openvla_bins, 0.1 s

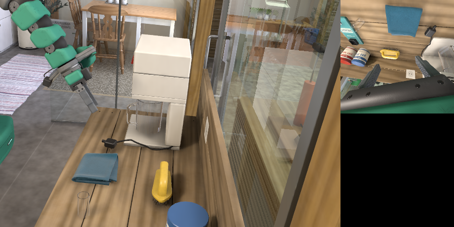R -242 -25 1135, 48 84 26, -19 -19 96, 95. Camera 1579, 10 -90 -43

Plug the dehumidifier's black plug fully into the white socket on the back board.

129 132 149 133 137 131 190
